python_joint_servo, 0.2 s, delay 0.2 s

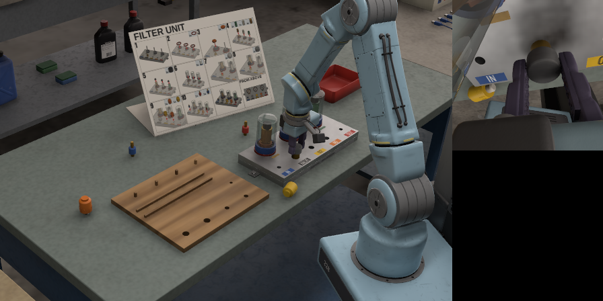R joints 83 25 6 126 -15 32 -19, 144 -390 913, 0 -2 -100, -87 -50 1, 29. Torso joints 510. Base. Camera 802 1040 1918, -26 -80 -55, -96 29 4
arm.servo_j([1.442, 0.445, 0.107, 2.204, -0.258, 0.558, -0.336])
arm.gripper.move(0.029)
torso.move(0.510)
base.move(0.000, 0.000, 0.000)

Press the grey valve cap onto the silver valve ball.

arm.servo_j([1.434, 0.476, 0.098, 2.212, -0.253, 0.514, -0.317])
arm.gripper.move(0.020)
